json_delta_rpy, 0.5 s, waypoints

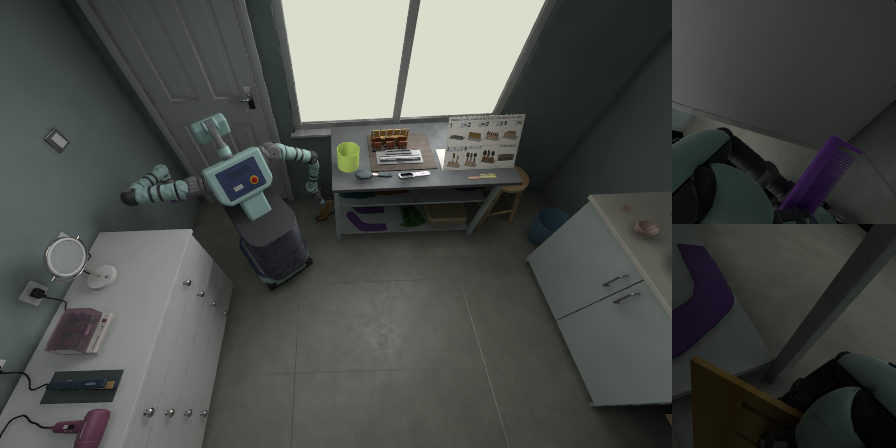R 67 -514 235, 12 -25 -96, -98 15 -16, 0, tips 12 34 104, 18 46 105, 3 46 105. L 412 350 634, 6 -24 -97, 91 -38 15, 0, tips 13 -31 104, 18 -42 105, 4 -42 105. Base. Camera -1147 208 1996, 47 -32 -82, -61 -80 -4

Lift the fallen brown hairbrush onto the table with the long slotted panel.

{"right": {"position": {"x": -20.3, "y": 3.5, "z": -3.1}, "rotation": {"roll": -0.7, "pitch": -5.6, "yaw": 0.3}, "thumb": {"thumb_x": 1.6, "thumb_y": 19.7, "thumb_z": -8.8}, "index": {"index_x": -1.7, "index_y": -10.7, "index_z": -4.7}, "middle": {"middle_x": 0.9, "middle_y": -7.3, "middle_z": -3.5}}, "left": {"position": {"x": 0.0, "y": 0.2, "z": -0.1}, "rotation": {"roll": 0.0, "pitch": 0.1, "yaw": 0.0}, "thumb": {"thumb_x": 2.7, "thumb_y": -12.0, "thumb_z": -4.0}, "index": {"index_x": -0.8, "index_y": 5.3, "index_z": -1.6}, "middle": {"middle_x": 0.2, "middle_y": 4.6, "middle_z": -2.5}}, "base": {"forward": -0.1, "left": 0.0, "turn_left": 0.0}}
